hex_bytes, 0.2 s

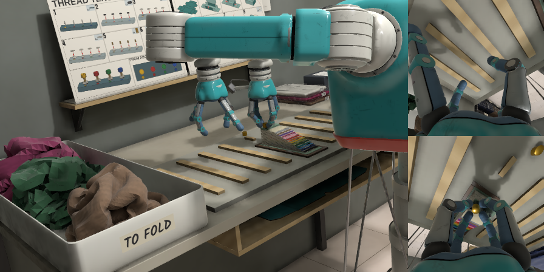R 127 373 1372, 0 100 1, 88 -1 48, 20, tips 0 -17 123, 17 0 123, 0 17 123, -17 0 123. L -13 331 1232, 0 100 1, 77 -1 64, 57, tips 0 35 124, 97 0 108, 0 -36 123, -95 0 110. Base. Camera 456, -4 27 96, 99 13 0

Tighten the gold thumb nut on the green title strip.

7FF7FF7F97FC7FC848E4A80083480D7B58008008007CB80D83580080D8008008008008008008AD800800800800800800800800800800800800800800800
